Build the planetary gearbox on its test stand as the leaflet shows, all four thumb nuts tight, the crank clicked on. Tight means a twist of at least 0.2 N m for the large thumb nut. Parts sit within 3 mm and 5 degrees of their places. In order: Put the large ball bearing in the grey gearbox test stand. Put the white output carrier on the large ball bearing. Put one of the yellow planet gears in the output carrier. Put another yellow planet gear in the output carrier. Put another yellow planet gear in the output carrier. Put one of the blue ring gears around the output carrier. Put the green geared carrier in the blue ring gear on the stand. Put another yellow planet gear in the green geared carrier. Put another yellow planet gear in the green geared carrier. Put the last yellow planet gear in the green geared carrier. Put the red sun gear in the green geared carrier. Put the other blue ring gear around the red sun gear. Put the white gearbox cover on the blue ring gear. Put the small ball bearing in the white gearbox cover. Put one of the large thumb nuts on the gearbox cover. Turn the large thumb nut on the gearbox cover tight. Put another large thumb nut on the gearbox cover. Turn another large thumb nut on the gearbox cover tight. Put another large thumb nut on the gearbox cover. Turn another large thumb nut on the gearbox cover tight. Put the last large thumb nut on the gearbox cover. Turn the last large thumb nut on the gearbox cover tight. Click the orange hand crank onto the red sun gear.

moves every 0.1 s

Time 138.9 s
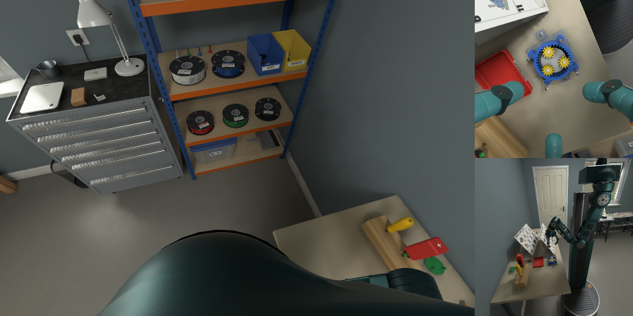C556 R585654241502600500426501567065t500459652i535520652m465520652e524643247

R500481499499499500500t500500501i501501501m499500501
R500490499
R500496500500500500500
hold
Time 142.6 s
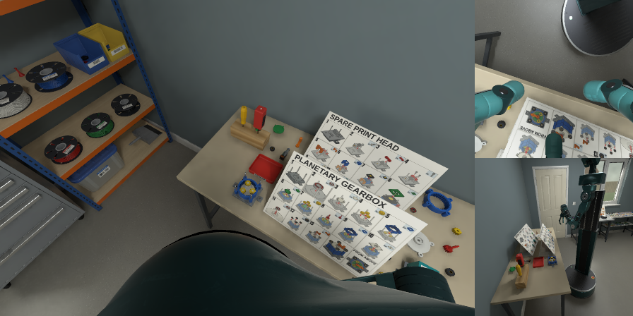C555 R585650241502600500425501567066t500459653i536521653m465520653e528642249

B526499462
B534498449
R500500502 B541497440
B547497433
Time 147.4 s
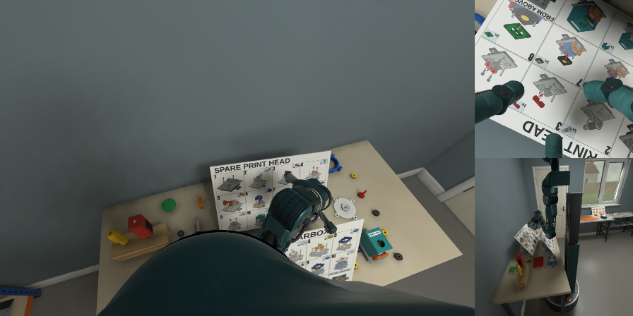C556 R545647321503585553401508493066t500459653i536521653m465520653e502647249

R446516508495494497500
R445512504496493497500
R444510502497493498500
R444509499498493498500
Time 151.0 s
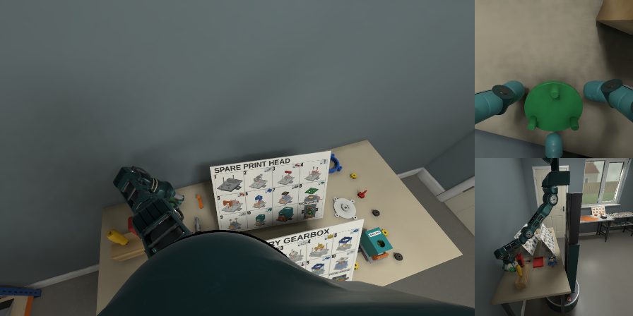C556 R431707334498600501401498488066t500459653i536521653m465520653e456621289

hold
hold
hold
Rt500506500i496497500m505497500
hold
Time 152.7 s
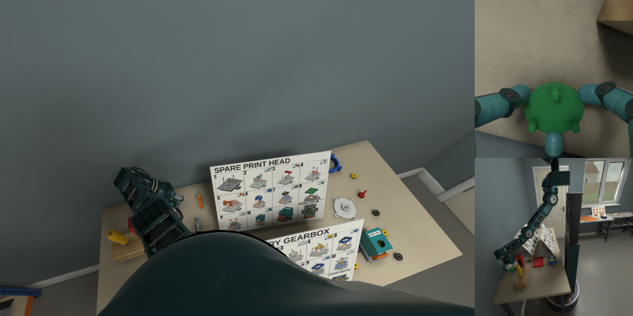C556 R431705334498600501401498488053t500466653i530517652m469518653e457622288

R500473498500497500500
R499473497500494499500
R497475496500489499500
R494477495500485499500
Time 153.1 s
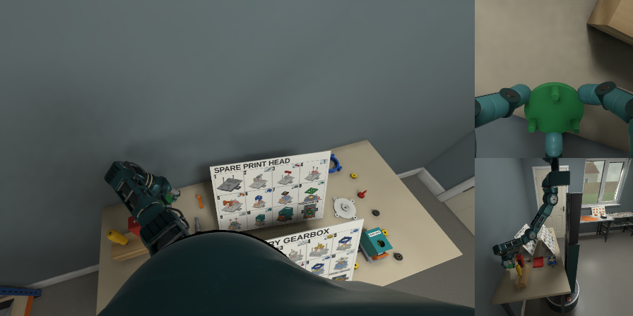C556 R430694333498600501402499480053t500466653i530517652m469518653e460627283

R493477496501482500500
R492476499501481500500
R492475501501482500500
R491474503502482500500
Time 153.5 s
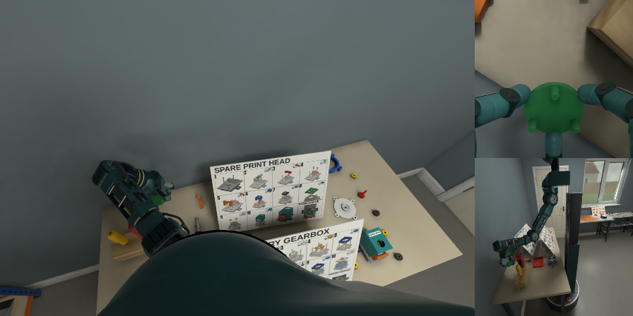C556 R427686332498600501409499458053t500466653i530517652m469518653e461630279

R491474502502481501500
R491475502502481501500
R491475501502482500500
R492474499503482500500
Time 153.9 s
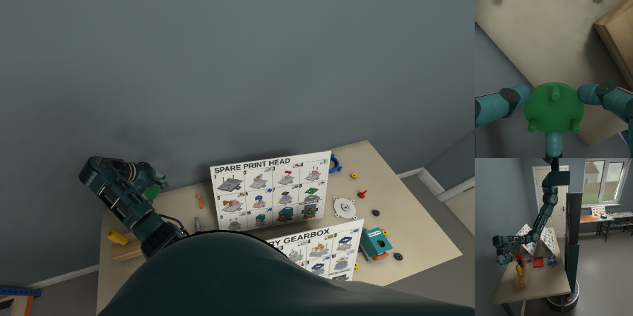C556 R423673333497600504426500432053t500466653i530517652m469518653e461630277

R492473498503482501500
R493474497503482501500
R493473497503482501500
R493473496503482501500
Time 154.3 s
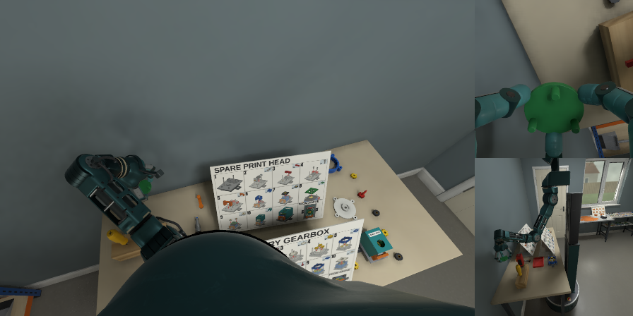C556 R420662332494600507447503415053t500466653i530517652m469518653e461631275

R494473495504482501500
R494474494504482501500
R494474493504482501500
R494474493505482502500
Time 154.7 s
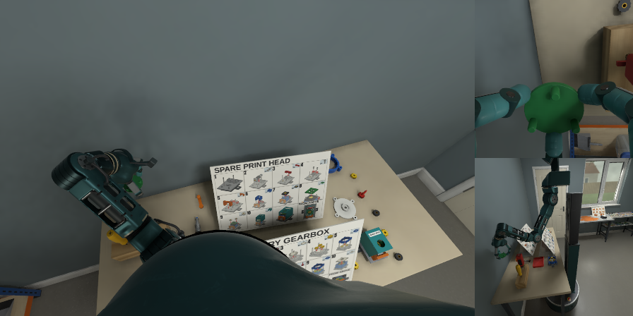C556 R417651330490599511471508405053t500466653i530517652m469518653e461632274

R495473493505482502500
R495473493505482502500
R495473493506483502500
R495474493506483502500
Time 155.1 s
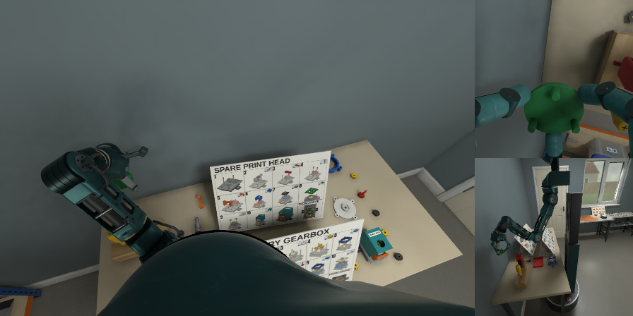C556 R414639327484597516496515401053t500466653i530517652m469518653e461632273

R496475492506483502500
R496476493506484502500
R497480494506487502500
R497484495505490502500
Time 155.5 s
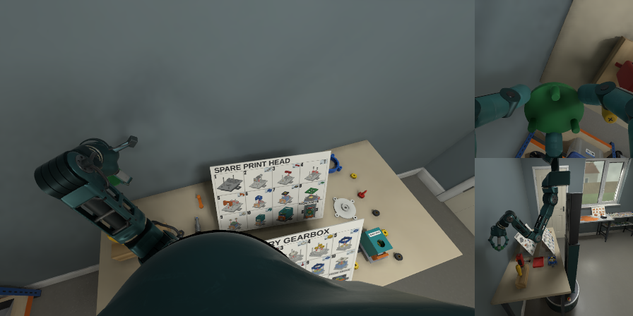C556 R413629324478595520518524405053t500466653i530517652m469518653e460632273

R498490496503493502500
R499494498501496501500
Ri489495497m512492496
R500499500
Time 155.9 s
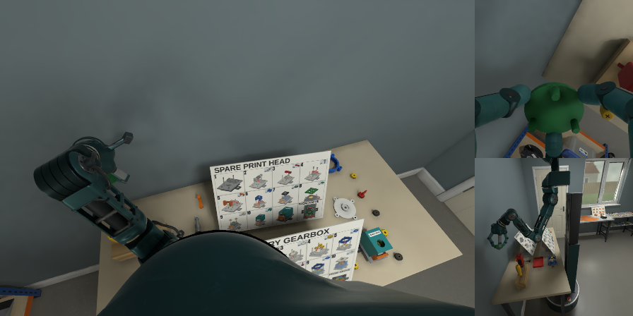C556 R412626323475594521524527407053t500466653i530517652m469518653e460632273

hold
hold
B500500502
B498500507
B496500515
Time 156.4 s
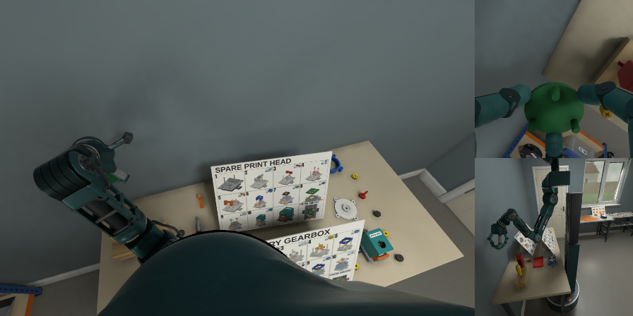C556 R412626323475594521524527407053t500466653i530517652m469518653e460632273

B494500524
R499499498501499500500i489495497m512492496 B492500533
Ri489495497m512492495 B490500541
Ri489495497m512492495 B489499548
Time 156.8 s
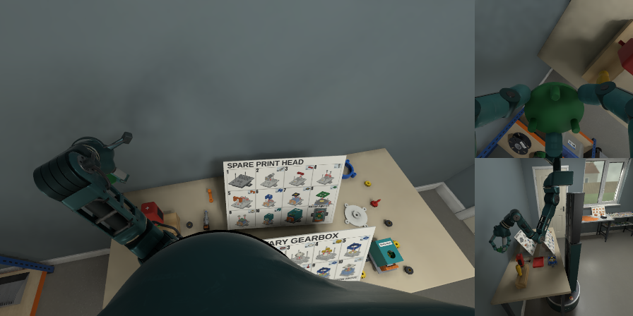C556 R412626323474594522524528407053t500466653i530518652m470518652e461632274

R500500499i489495497m512492496 B487499554
Ri489495497m511492496 B485499559
Ri489495497m511492496 B484499565
Ri489495497m511492496 B483499571
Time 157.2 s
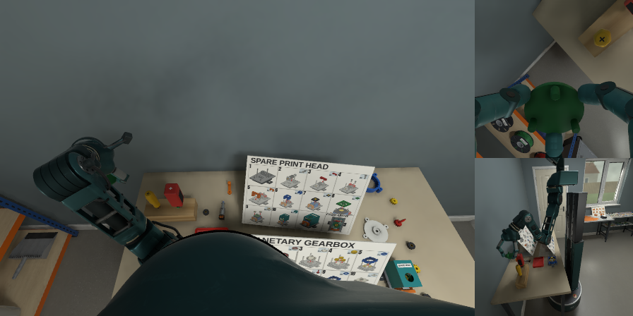C556 R412626323474594522524528407053t500466653i530518652m470518652e461632275

Ri489495497m511492496 B481499575
R500500499i489495497m511492496 B480499579
Ri489495497m511492496 B480498582
Ri489495497m511492496 B480498585
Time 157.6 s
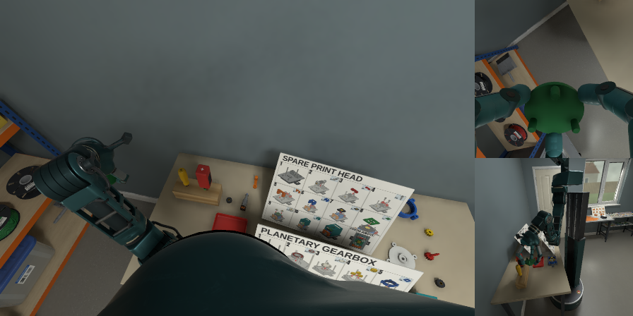C556 R412626323475594522524528407053t500466653i530518652m470518652e461632275

Ri489495497m511492496 B479498585
Ri489495497m511492496 B479498585
Ri489495497m511492496 B479498585
Ri489495497m511492496 B479498583
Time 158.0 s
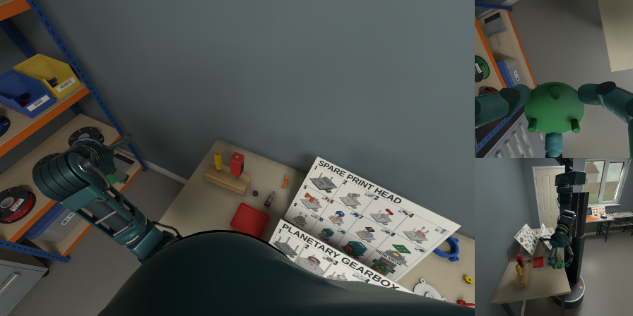C556 R412626323475594522524528407053t500466653i530518652m470518652e461632275

Ri489495497m511492496 B480498582
Ri489495497m511492496 B481498579
Ri489495497m511492496 B482498575
Ri489495497m511492496 B482499570
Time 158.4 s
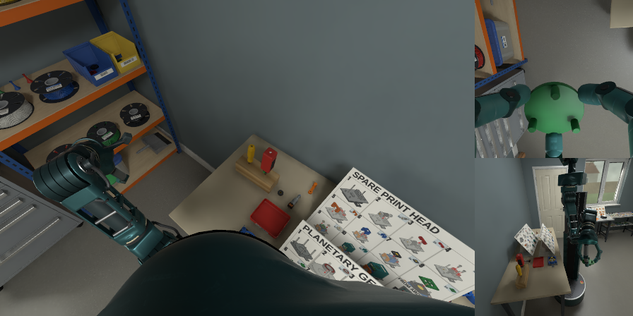C556 R412626323475594522524528407053t500466653i530518652m470518652e461632275

Ri489495497m511492496 B484499566
Ri489495497m511492496 B485499562
Ri489495497m511492496 B487499556
Ri489495497m511492496 B488499548
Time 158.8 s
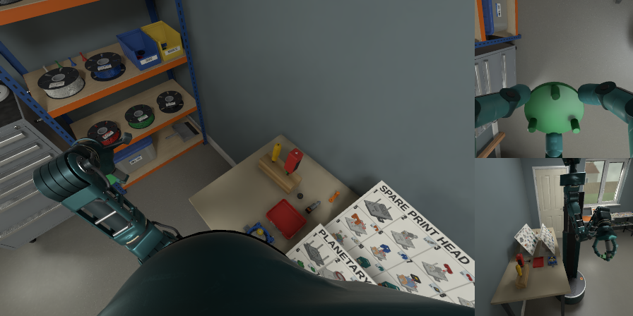C556 R412626323475594522524528407053t500466653i530518652m470518652e460632273

R501500501i489495497m511492496 B490499541
Ri489495497m511492496 B492499533
Ri489495497m511492496 B494499525
R501500502i489495497m511492496 B496499518
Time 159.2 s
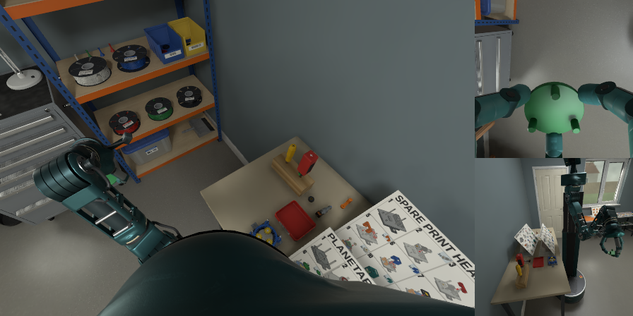C556 R412626323475594522524528407053t500466653i530518652m470518652e460632274

R501500502i489495497m511492496 B498499510
Ri489495497m511492496
Ri489495497m511492496
Ri489495497m511492496
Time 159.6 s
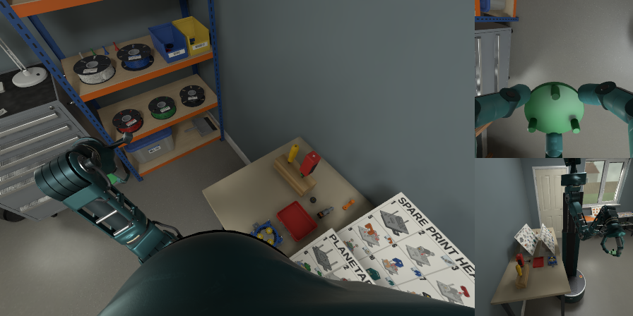C556 R412626323474594522524528407053t500466653i530518652m470518652e460632273

Ri489495497m511492496
Ri489495497m511492496
Ri489495497m511492497
Ri489495497m511492497
Ri489495497m511492496
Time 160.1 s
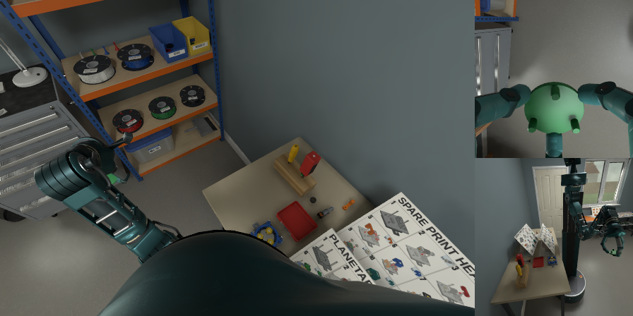C556 R412626323474594522524528407053t500466652i530518652m469518652e460632273

Ri489495497m511492496
Ri489495497m512492496
Ri489495497m511492496 B499500500
Ri489495497m511492496 B492500497
Ri489495497m511492496 B480500491
